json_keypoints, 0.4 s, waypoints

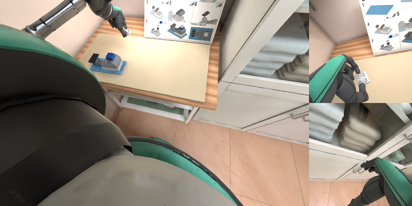R 527 -358 114, -1 0 -100, 99 -17 -1, 96, tips 15 -12 123, 21 106 124, 4 106 125, -13 107 122, -28 104 102. L 473 481 140, 14 -15 -98, -75 -67 0, 16, tips 17 -25 107, 18 -67 108, 6 -45 65, -10 -42 58, -21 -41 52. Base. Camera 112 40 466, 32 30 -90, 56 -82 -8
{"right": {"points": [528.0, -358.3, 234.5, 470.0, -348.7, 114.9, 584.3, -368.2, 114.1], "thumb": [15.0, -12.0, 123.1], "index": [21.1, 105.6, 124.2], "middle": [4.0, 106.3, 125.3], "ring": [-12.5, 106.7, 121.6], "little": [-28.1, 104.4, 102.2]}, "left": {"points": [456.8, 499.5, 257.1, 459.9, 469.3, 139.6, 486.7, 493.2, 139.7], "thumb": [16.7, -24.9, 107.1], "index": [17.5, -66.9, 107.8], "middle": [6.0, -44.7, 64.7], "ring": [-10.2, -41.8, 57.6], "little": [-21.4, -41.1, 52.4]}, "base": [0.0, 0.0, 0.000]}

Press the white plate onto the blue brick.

{"right": {"points": [528.0, -357.8, 234.8, 470.0, -348.3, 115.2, 584.4, -367.8, 114.5], "thumb": [14.9, -12.0, 123.1]}, "left": {"points": [370.1, 534.4, 252.0, 380.8, 492.2, 139.7, 399.1, 502.0, 139.7], "thumb": [17.1, -27.3, 105.5], "index": [18.3, -62.6, 106.3], "middle": [6.0, -44.8, 64.8], "ring": [-10.5, -42.1, 57.3], "little": [-20.5, -40.5, 52.7]}, "base": [-0.1, 0.6, 0.000]}
